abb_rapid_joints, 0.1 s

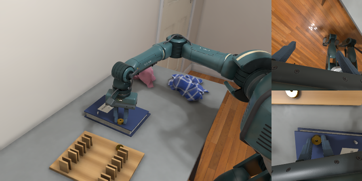R joints 92 50 -96 94 -89 85 -30, 492 -258 49, 0 0 -100, 97 -26 0, 25. L joints 25 128 -2 116 133 -96 19, 273 390 295, 0 0 -100, 0 -100 0, 110. Torso joints 261. Base. Camera 531 490 645, -10 -85 -52, -99 8 7
T_ROB_R: MoveAbsJ [92.1,49.8,-96.3,94.5,-89.0,85.3,-30.5], vmax, fine, tool0;
T_ROB_R: g_MoveTo 25.1;
T_ROB_L: MoveAbsJ [25.1,127.9,-2.1,116.2,132.7,-96.3,19.3], vmax, fine, tool0;
T_ROB_L: g_MoveTo 110.0;
Set_torso [261.1];
Set_base [0.0,0.0,0.0];

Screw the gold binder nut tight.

T_ROB_R: MoveAbsJ [92.1,49.8,-96.4,94.6,-89.0,85.2,0.2], vmax, fine, tool0;
T_ROB_R: g_MoveTo 21.3;
